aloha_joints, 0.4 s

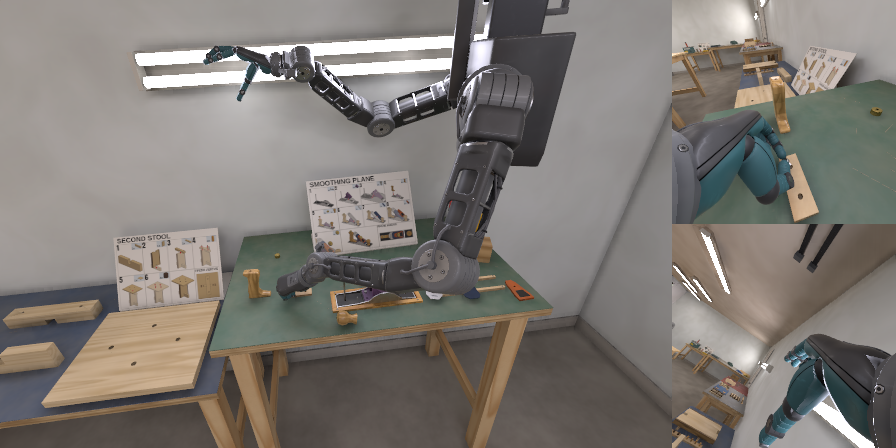R joints 67 -2 -43 78 1 -45 37, 720 127 648, 75 35 -57, 52 24 82, 96, tips 15 -12 123, 21 106 124, 4 106 125, -13 107 122. L joints 7 34 -34 83 8 -31 77, 542 243 20, 20 -42 -89, -91 -42 0, 0, tips 18 -35 106, 19 -54 108, 7 -43 68, -10 -41 61. Torso joints 597. Base. Camera 138 926 680, 29 -83 -47, -95 -30 -5
[0.124, 0.593, -0.602, 1.456, 0.141, -0.545, 1.336, 0.00, 0.018, -0.035, 0.106, 0.019, -0.054, 0.108, 0.007, -0.043, 0.068, -0.010, -0.041, 0.061, 1.163, -0.041, -0.751, 1.369, 0.018, -0.784, 0.651, 1.00, 0.015, -0.012, 0.123, 0.021, 0.106, 0.124, 0.004, 0.106, 0.125, -0.013, 0.107, 0.122, 0.597, 0.000, 0.000, 0.000]

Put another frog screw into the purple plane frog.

[0.119, 0.669, -0.623, 1.556, 0.205, -0.579, 1.298, 0.00, 0.018, -0.036, 0.105, 0.019, -0.053, 0.107, 0.007, -0.043, 0.069, -0.010, -0.041, 0.061, 1.163, -0.042, -0.751, 1.368, 0.016, -0.783, 0.652, 1.00, 0.015, -0.012, 0.123, 0.021, 0.106, 0.124, 0.004, 0.106, 0.125, -0.013, 0.107, 0.122, 0.597, 0.000, 0.000, 0.000]
